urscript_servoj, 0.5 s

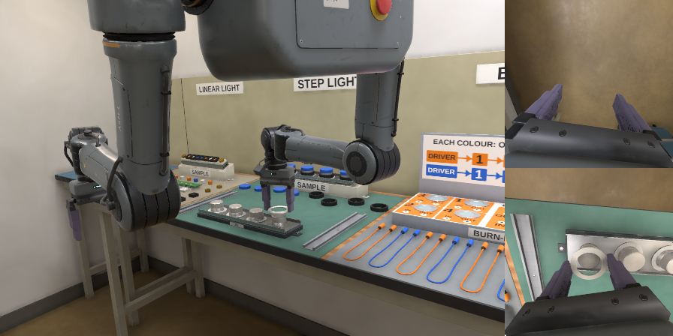R joints -1 2 5 99 11 -98 49, 420 -304 77, 0 0 -100, 90 43 0, 65. L joints 12 -3 -2 91 -11 -104 13, 500 199 132, 0 0 -100, 0 100 0, 94. Torso joints 570. Base. Camera -436 466 450, 77 -61 -21, -63 -77 -6
servoj([-0.0248, 0.0267, 0.0873, 1.7206, 0.1904, -1.7039, 0.8544]) # right
rq_move(79) # right
servoj([0.2179, -0.0536, -0.0312, 1.5864, -0.1962, -1.8105, 0.2328]) # left
rq_move(0) # left
set_torso([0.570])
set_base([0.000, 0.000, 0.0000])

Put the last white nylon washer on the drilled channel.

servoj([-0.0243, 0.0216, 0.0877, 1.7078, 0.1909, -1.6901, 0.8525]) # right
rq_move(90) # right
set_base([0.000, 0.000, 0.0001])
